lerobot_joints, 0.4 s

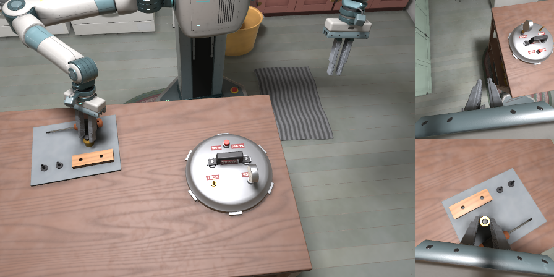R joints 82 89 -83 127 -110 85 76, 469 -536 54, 27 -21 -94, -60 -80 0, 33. L joints 126 65 -100 126 -79 84 53, 517 308 250, 34 -11 -93, -16 -99 6, 18. Torso joints 574. Base. Camera 1210 -301 1109, -52 14 -85, 22 97 3
{"right_j1.pos": 82.0, "right_j2.pos": 88.6, "right_j3.pos": -82.8, "right_j4.pos": 127.3, "right_j5.pos": -110.2, "right_j6.pos": 84.7, "right_j7.pos": 76.4, "right_grip.pos": 26, "left_j1.pos": 126.4, "left_j2.pos": 64.9, "left_j3.pos": -100.5, "left_j4.pos": 125.9, "left_j5.pos": -79.0, "left_j6.pos": 83.9, "left_j7.pos": 52.8, "left_grip.pos": 14, "t1.pos": 573.6, "forward.pos": 0.0, "left.pos": 0.0, "turn_left.pos": 0.0}

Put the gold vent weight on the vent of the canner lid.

{"right_j1.pos": 82.1, "right_j2.pos": 88.5, "right_j3.pos": -82.7, "right_j4.pos": 127.2, "right_j5.pos": -110.1, "right_j6.pos": 85.0, "right_j7.pos": 76.9, "right_grip.pos": 0, "left_j1.pos": 126.4, "left_j2.pos": 64.9, "left_j3.pos": -100.5, "left_j4.pos": 125.9, "left_j5.pos": -79.0, "left_j6.pos": 83.9, "left_j7.pos": 52.8, "left_grip.pos": 14, "t1.pos": 573.6, "forward.pos": 0.1, "left.pos": 0.0, "turn_left.pos": 0.0}
